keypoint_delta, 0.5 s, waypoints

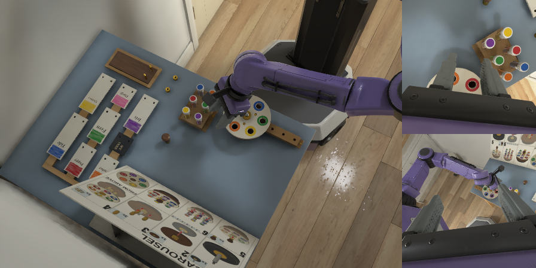R -31 554 668, 31 61 -72, -95 27 -18, 94. L -43 1035 436, -40 91 -14, -34 0 94, 42. Camera 1137, -8 93 35, 100 9 0

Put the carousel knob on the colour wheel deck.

R500500500 L348528470500500499501500499
